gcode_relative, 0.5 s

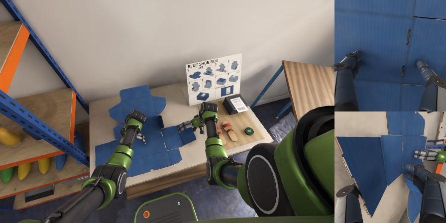R 495 -243 47, 1 76 -65, 1 65 76, 65, tips 0 -42 145, 12 41 146, -12 41 147. L 513 80 18, -16 -2 -99, 1 100 -2, 121, tips 0 69 145, 12 -67 147, -12 -69 145. Base. Head -16 56. Camera 97 -20 928, 54 -15 -83, -28 -96 0

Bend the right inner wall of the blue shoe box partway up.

T1 G91 G1 X0.8 Y31.7 Z60.9 A1.0 B-0.2 C-0.1 S65.5
T2 G91 G1 X0.0 Y0.0 Z0.0 A0.0 B0.0 C0.0 S118.9
